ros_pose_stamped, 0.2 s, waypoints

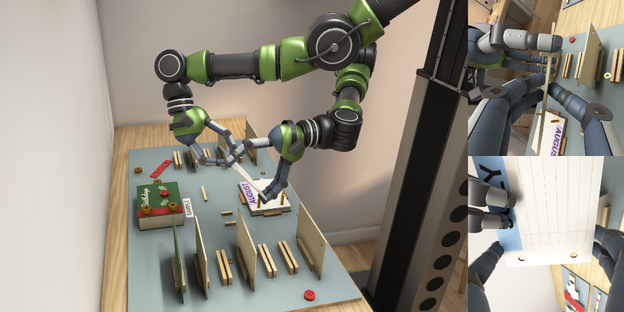R 525 167 1034, 77 11 -63, -64 7 -76, 104, tips 0 -60 146, 12 61 147, -12 61 146. L 557 114 1058, -66 52 -55, 70 15 -70, 0, tips 0 10 145, 12 -8 146, -12 -8 147. Base. Camera 726 867 1484, -21 -85 -48, -97 23 1
right_pose: {position: {x: 0.5249, y: 0.1673, z: 1.0342}, orientation: {x: -0.631, y: 0.647, z: -0.255, w: 0.345}}
right_gripper: {position: 0.1040}
right_thumb: {thumb_x: 0.0000, thumb_y: -0.0604, thumb_z: 0.1457}
right_index: {index_x: 0.0115, index_y: 0.0608, index_z: 0.1465}
right_middle: {middle_x: -0.0115, middle_y: 0.0605, middle_z: 0.1465}
left_pose: {position: {x: 0.5572, y: 0.1145, z: 1.0583}, orientation: {x: -0.647, y: -0.597, z: 0.075, w: 0.469}}
left_gripper: {position: 0.0004}
left_thumb: {thumb_x: 0.0000, thumb_y: 0.0096, thumb_z: 0.1449}
left_index: {index_x: 0.0115, index_y: -0.0080, index_z: 0.1462}
left_middle: {middle_x: -0.0115, middle_y: -0.0078, middle_z: 0.1467}
base: {forward: 0.0000, left: 0.0000, turn_left: 0.000}

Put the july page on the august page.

right_pose: {position: {x: 0.5209, y: 0.1671, z: 1.0295}, orientation: {x: -0.631, y: 0.647, z: -0.254, w: 0.344}}
right_gripper: {position: 0.0893}
right_thumb: {thumb_x: 0.0000, thumb_y: -0.0427, thumb_z: 0.1476}
right_index: {index_x: 0.0115, index_y: 0.0470, index_z: 0.1485}
right_middle: {middle_x: -0.0115, middle_y: 0.0457, middle_z: 0.1484}
left_pose: {position: {x: 0.5607, y: 0.1143, z: 1.0624}, orientation: {x: -0.647, y: -0.597, z: 0.075, w: 0.469}}
left_gripper: {position: 0.0057}
left_thumb: {thumb_x: 0.0000, thumb_y: 0.0126, thumb_z: 0.1439}
left_index: {index_x: 0.0115, index_y: -0.0121, index_z: 0.1452}
left_middle: {middle_x: -0.0115, middle_y: -0.0118, middle_z: 0.1457}
base: {forward: 0.0002, left: 0.0001, turn_left: 0.000}
